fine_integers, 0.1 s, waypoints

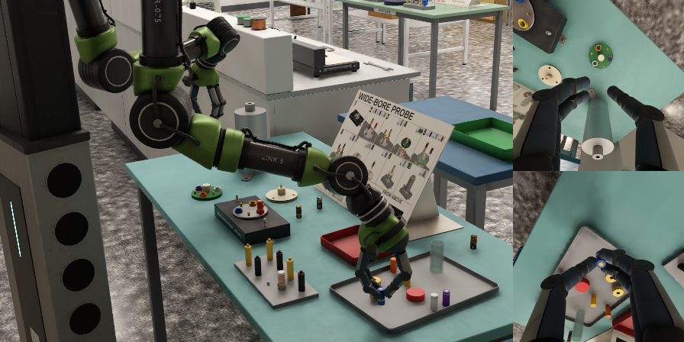R 338 -448 829, 0 0 -100, -54 84 0, 3, tips 0 -10 144, 12 9 146, -12 10 146. L 477 326 988, 0 0 -100, -26 97 0, 25, tips 0 22 146, 12 -20 147, -12 -20 147. Base. Camera -549 -1254 1511, 56 75 -34, 79 -61 -5
33808,-44784,82905,-8841,30116,-63,253,0,-1025,14446,1152,916,14620,-1151,960,14609,47710,32576,98844,4117,-31139,-11,2474,0,2153,14571,1152,-2031,14661,-1151,-2031,14662,0,0,0

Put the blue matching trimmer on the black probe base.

35221,-33208,84905,-8799,30200,1,0,0,-391,14159,1151,174,14343,-1152,297,14345,47703,32651,98822,4117,-31140,-4,2475,0,2180,14578,1151,-2065,14671,-1151,-2065,14671,-27,32,1
